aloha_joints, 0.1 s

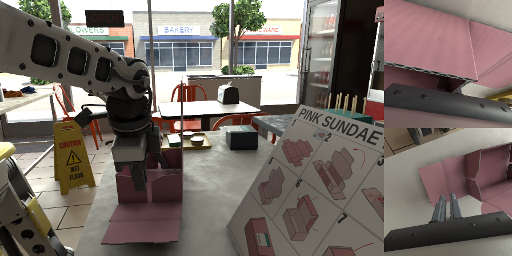R joints 88 67 -106 118 89 -59 59, 382 -219 133, 6 29 -95, 17 94 30, 10. L joints 49 41 -83 105 29 -60 66, 462 122 22, 48 -15 -86, 18 98 -7, 2. Torso joints 449. Base. Camera 384 -688 357, 20 95 -25, 98 -21 -2
[0.864, 0.717, -1.457, 1.831, 0.515, -1.042, 1.148, 0.02, 1.531, 1.162, -1.850, 2.053, 1.560, -1.028, 1.030, 0.09, 0.449, 0.000, 0.000, 0.000]

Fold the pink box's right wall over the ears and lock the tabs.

[0.832, 0.786, -1.421, 1.811, 0.623, -0.853, 1.105, 0.00, 1.573, 1.232, -1.825, 2.071, 1.602, -1.111, 0.976, 0.14, 0.449, 0.000, 0.000, 0.000]
